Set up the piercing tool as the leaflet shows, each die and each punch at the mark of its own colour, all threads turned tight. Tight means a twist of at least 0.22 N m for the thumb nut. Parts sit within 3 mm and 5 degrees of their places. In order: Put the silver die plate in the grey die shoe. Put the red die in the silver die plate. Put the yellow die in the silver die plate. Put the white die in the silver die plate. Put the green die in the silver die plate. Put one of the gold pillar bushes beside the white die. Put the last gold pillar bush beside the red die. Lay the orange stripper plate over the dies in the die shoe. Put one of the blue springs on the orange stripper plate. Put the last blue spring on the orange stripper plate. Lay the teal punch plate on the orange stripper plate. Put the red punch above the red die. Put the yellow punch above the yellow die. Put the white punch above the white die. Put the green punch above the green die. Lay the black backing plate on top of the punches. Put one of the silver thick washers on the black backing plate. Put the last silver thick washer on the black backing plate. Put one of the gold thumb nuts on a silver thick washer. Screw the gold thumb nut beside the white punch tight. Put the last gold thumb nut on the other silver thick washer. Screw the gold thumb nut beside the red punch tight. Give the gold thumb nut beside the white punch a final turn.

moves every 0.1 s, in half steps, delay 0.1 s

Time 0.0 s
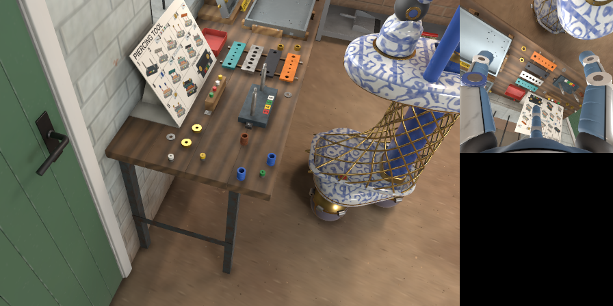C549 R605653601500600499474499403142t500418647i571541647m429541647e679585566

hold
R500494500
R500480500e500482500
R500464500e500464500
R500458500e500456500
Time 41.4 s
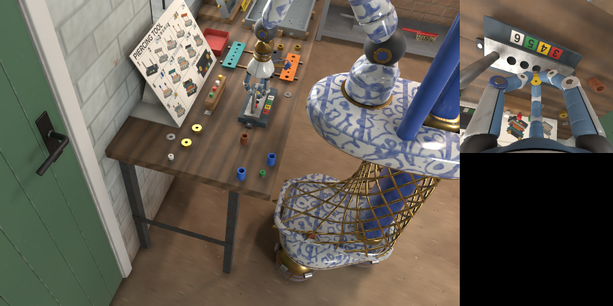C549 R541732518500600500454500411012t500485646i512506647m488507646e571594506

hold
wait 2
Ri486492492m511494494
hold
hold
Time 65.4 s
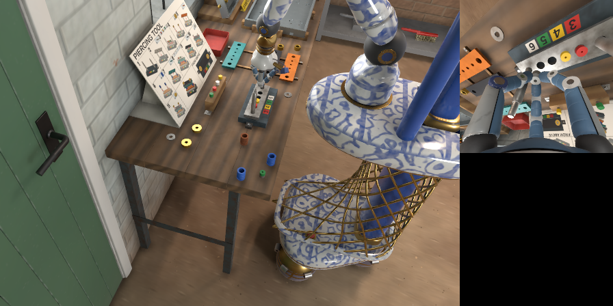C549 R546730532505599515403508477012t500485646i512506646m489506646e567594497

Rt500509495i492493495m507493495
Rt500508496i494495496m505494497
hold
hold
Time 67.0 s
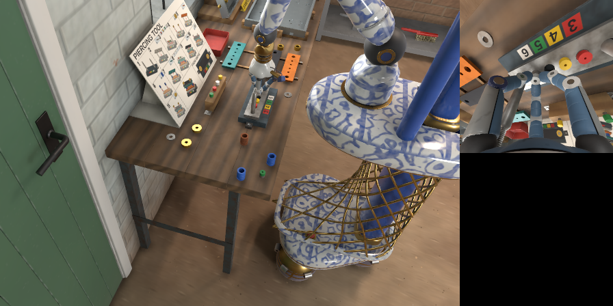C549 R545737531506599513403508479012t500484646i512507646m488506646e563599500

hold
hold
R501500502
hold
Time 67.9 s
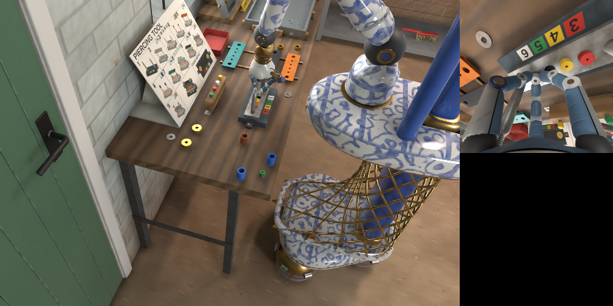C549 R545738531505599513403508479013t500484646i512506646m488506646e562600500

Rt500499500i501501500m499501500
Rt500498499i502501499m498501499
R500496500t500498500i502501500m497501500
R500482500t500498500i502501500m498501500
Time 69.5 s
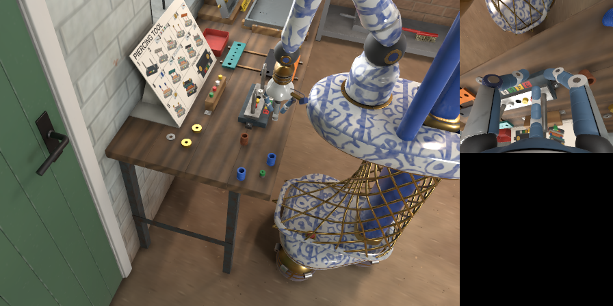C549 R555731488502600508405505470029t500477646i520511647m480511647e573590474

R478510401494496500500
R476510402494494500500
R476508402494494500500e502516447
R476508402494494500500
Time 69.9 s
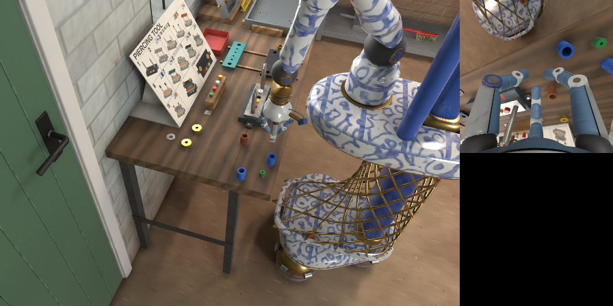C549 R550733468501600505406503466029t500477646i520511647m480511647e573592465

R477508403493494503500
R478510412494496502500
R482512427496496502500
R486518452496496502500
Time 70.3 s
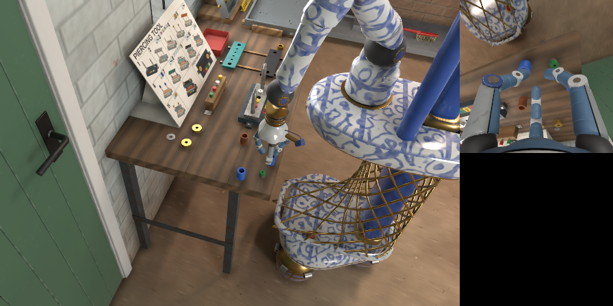C549 R545735447500600502407501463029t500477646i520511647m480511647e574596453

R493524477
R497516493
R499504498
hold
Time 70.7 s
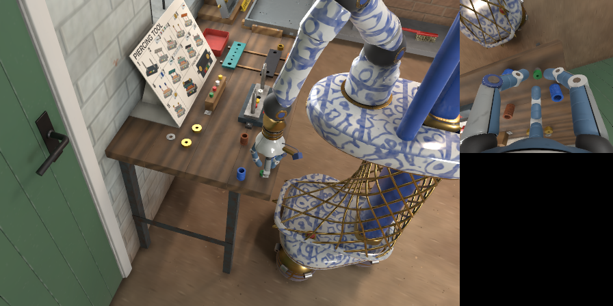C549 R543739440500600501408500461029t500477646i520511647m480511647e572600449

hold
hold
hold
hold
R494514502
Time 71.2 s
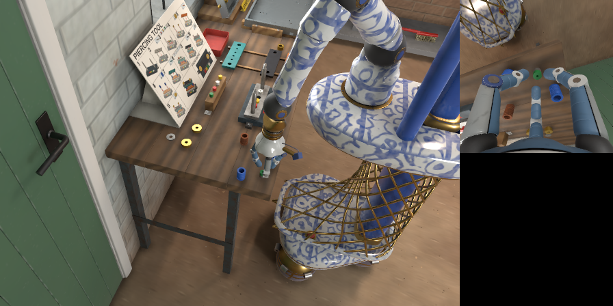C549 R543739440499600500408499461029t500477646i520511647m480511647e572600449

R489526505t500502500i497499500m503499500
R491528504t500504500i495498500m505498500
R498524501t500504500i495497500
R500514500t500504501i495497500m505497500
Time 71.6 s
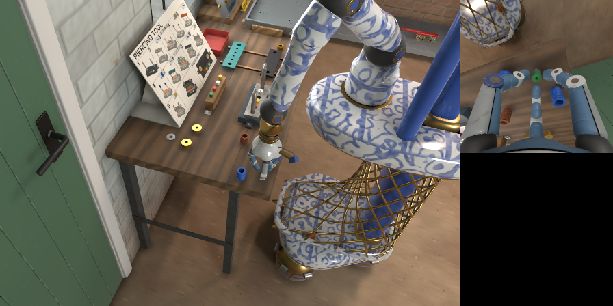C549 R541745441500600500408500461024t500480646i517510647m483510647e568604449

Rt500504501i495497500m505497500
Rt500505500i495497500m505497500
Rt500506500i495497500m505497500
Rt500503499i496498498m504498498
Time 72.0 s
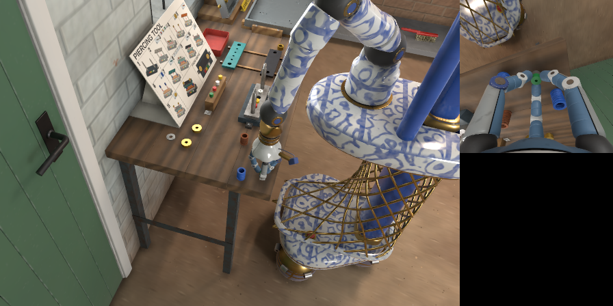C549 R541746441499600500408499461014t500484647i513507648m487507648e567605449

R501498502t500507496i491495494m509495494
R499484503t500511494i486492491m514492491
R499466507500498500500t500512494i485491491m515492491
R501454528500496500500
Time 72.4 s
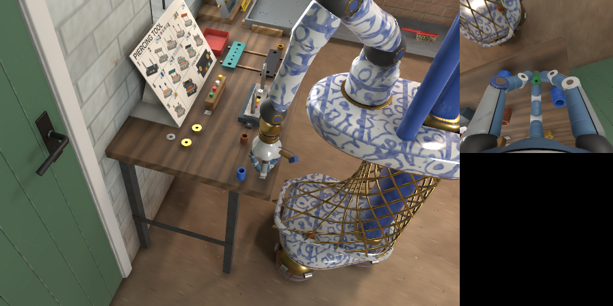C549 R541743442499600500408499461012t500485647i512507647m488506647e568604449

R501448554500494500500m514493492
R501448575500492500500
R501448586500490500500
R502448588500492500500
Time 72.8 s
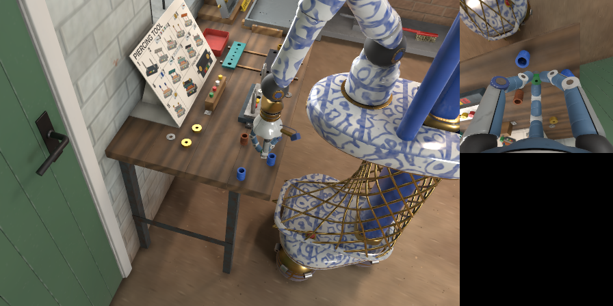C549 R542732454499600500410499456012t500486647i512507647m488506646e572595459

R501450591502492499500
R501450591502490499500
R502450592502492499500
R502448592502492499500
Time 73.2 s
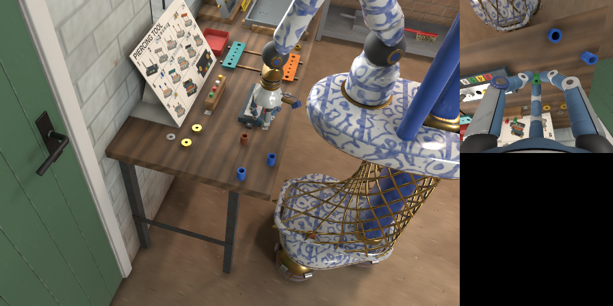C549 R542721474499600499413499450012t500486647i512507647m488506646e579586474

R503448590502492499500
R502450592502492499500
R500454593502490499500
R501464595502490499500
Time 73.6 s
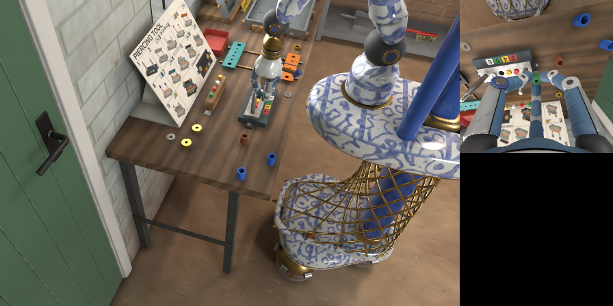C549 R543709494499600499417499445012t500486647i512507647m488506646e589580485

R502478599502490499500e506498524
R502504597502488499500
R500532589502488499500m514494492
R500562572500490500500
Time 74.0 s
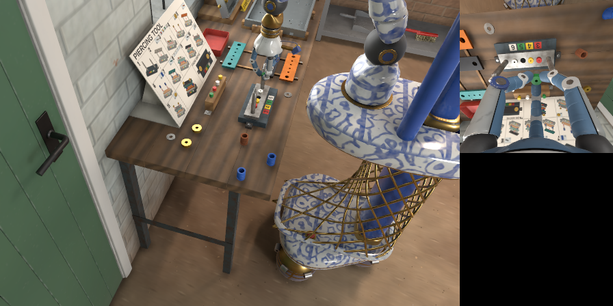C549 R544707515500600499422499437012t500486647i512507647m488506646e590580492

R499584548501492502500
R498588527501494502500
R498580512501496502500
R500562504
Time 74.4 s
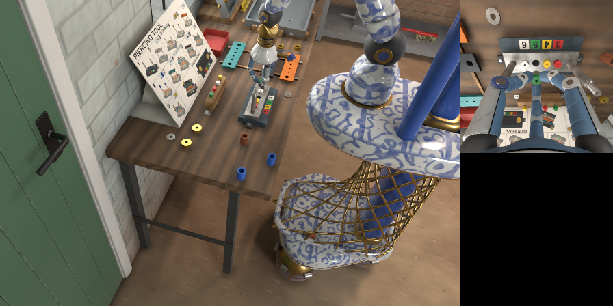C549 R544725525500600499426499433012t500486647i512507647m489507646e577588503

R500540500
R499520498
hold
R502500499500498500500
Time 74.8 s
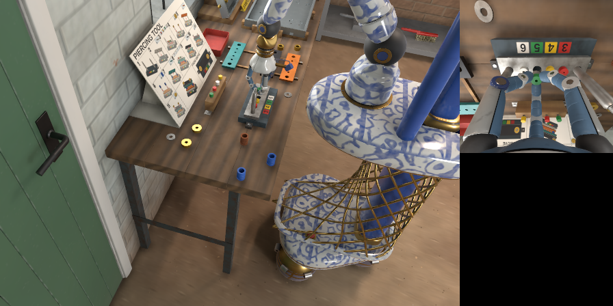C549 R544733525499600499426499433012t500486647i512507647m489507646e570594507

hold
R500498500
hold
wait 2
R500502500
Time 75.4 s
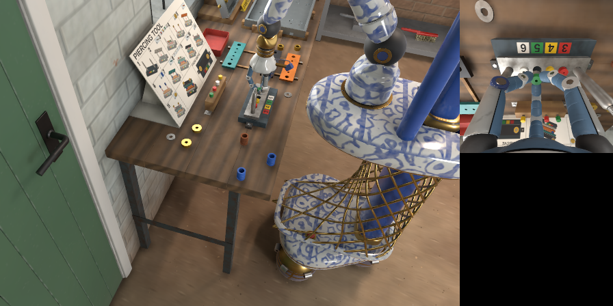C549 R544732525499600499427499432012t500486647i512507647m489507646e570594507

R499506498501500497500
R497510499
R497512499499500498500
R499510498499500498500m514495493
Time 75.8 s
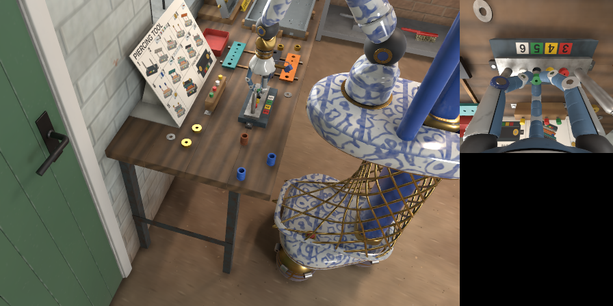C549 R543734525501600500427500432012t500486647i512507647m489507646e569595507

R499510498
R499510498499500498500
R500510500
R501510502
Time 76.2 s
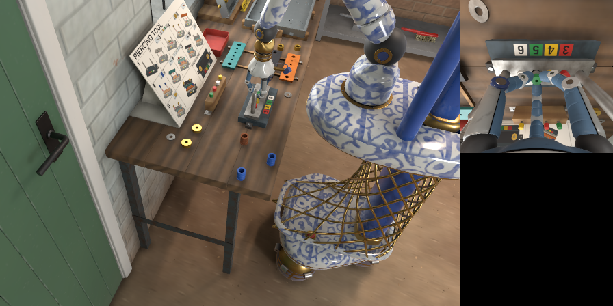C549 R543737525502600499427501432012t500486647i512507647m489508646e567598508

R500506500
hold
hold
hold
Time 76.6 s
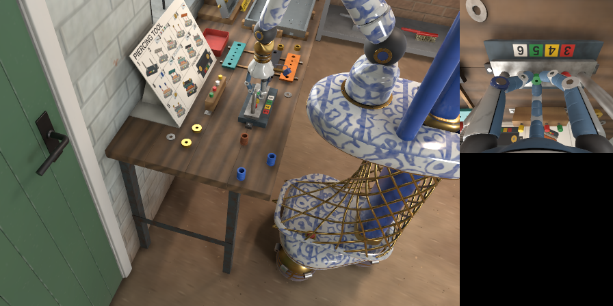C549 R543738525502600499427501432012t500486647i512507647m489508646e566599508

hold
R500500500t500507496i489494494m509495495
R500502500t500502499i497498499m503499499
Rt500499500i501500500m499500500
Rt500499500i501501500m499501500
Rt500498500i501501500m499501500
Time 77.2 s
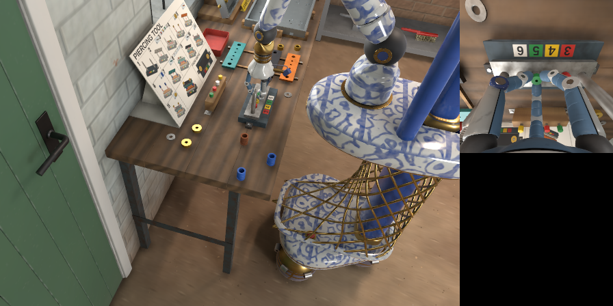C549 R543738525502600499427501432014t500485647i513507647m488508647e566599509

R500496500t500498500i502501500m498501500
R500482500t500495500i505503500m496502500
R501466502
R503444501i502502500
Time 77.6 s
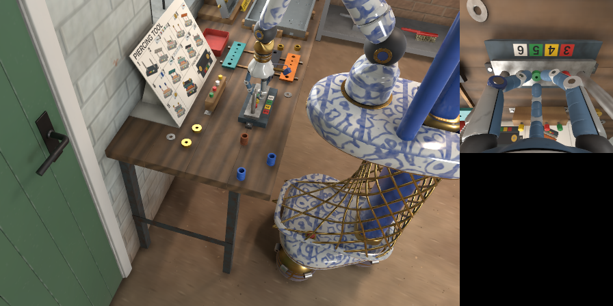C549 R543736525502600499427501432019t500482647i516509647m486509647e567598508

R502426506
R505412513502498499500m499500500
R509406522502496499500t500501500
R513410536500496500500
